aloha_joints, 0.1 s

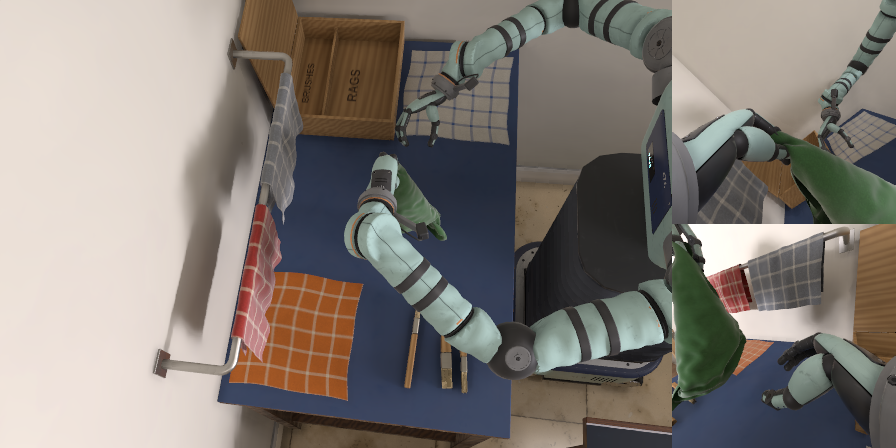R joints 37 56 -32 106 89 -35 55, 532 -126 169, -3 84 -54, 99 9 8, 40, tips 13 13 104, 18 65 105, 4 66 105. L joints 80 41 -42 69 147 -78 -28, 575 30 333, -5 -51 -86, -7 86 -50, 0, tips 12 -39 105, 20 -41 105, 3 -36 104. Torso joints 236. Base. Camera 519 560 1364, 13 -37 -92, -99 -12 -9
[1.391, 0.723, -0.725, 1.200, 2.565, -1.370, -0.481, 0.00, 0.012, -0.039, 0.105, 0.020, -0.041, 0.105, 0.003, -0.036, 0.104, 0.639, 0.972, -0.565, 1.848, 1.549, -0.616, 0.959, 0.50, 0.013, 0.013, 0.104, 0.018, 0.065, 0.105, 0.004, 0.066, 0.105, 0.236, 0.000, 0.000, 0.000]

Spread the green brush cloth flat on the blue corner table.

[1.406, 0.627, -0.681, 1.040, 2.534, -1.443, -0.523, 0.00, 0.015, -0.059, 0.097, 0.016, -0.027, 0.099, 0.004, -0.032, 0.102, 0.660, 0.992, -0.580, 1.866, 1.483, -0.659, 1.031, 0.50, 0.013, 0.012, 0.104, 0.018, 0.065, 0.105, 0.004, 0.066, 0.105, 0.237, 0.000, 0.000, 0.000]
